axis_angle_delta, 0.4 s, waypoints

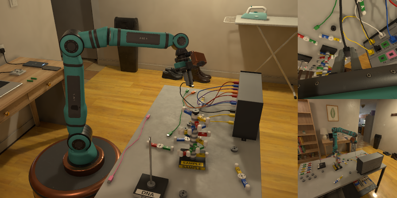R 681 183 247, 34 -27 -90, 60 80 -2, 15. Base. Camera 917 -1151 897, -29 82 -49, 95 32 -2

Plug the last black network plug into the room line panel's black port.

position: 15.3 7.4 -2.1; rotation: 0.03 -0.02 1.00 26.9; gripper: 0.0
base: 0.0 0.0 0.0
